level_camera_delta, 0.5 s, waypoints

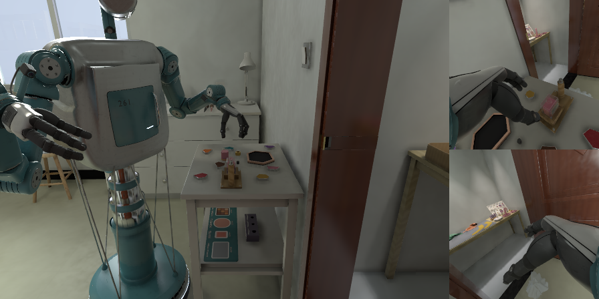R -274 156 487, 81 53 26, 35 -6 -94, 96, tips 15 -12 123, 21 106 124, 4 106 125. L 24 325 1062, -9 90 -43, -88 14 46, 66, tips 15 -7 125, 24 -88 126, 6 -89 125. Base. Camera 485, -1 34 94, 100 2 0

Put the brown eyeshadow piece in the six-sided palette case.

R500500500 L444588543546538482506t500504500i500498500m501498500
